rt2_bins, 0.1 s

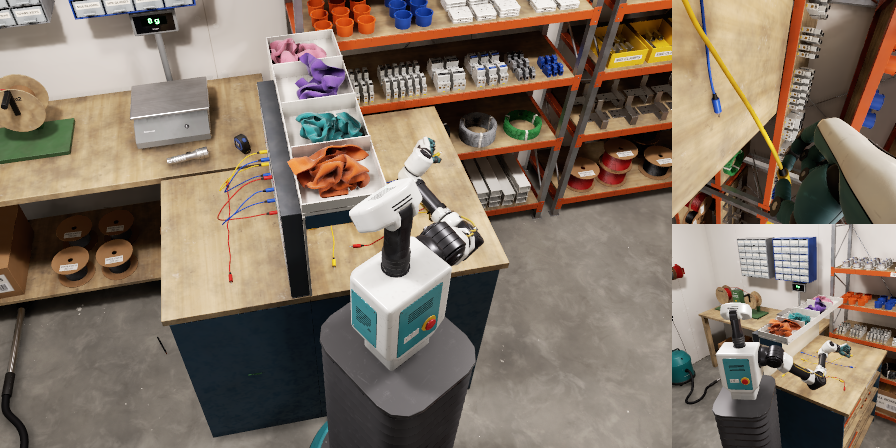R 472 -665 162, -15 -83 -54, 99 -15 -4, 1, tips 17 35 106, 19 58 109, 6 44 63, -10 41 57, -22 41 52. Base. Camera -672 673 1691, 54 -41 -73, -63 -77 -3

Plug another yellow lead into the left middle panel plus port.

0 127 127 150 122 135 134 255 128 128 128 128 128 128 128 128 128 128 128 128 128 128 128 128 128 128
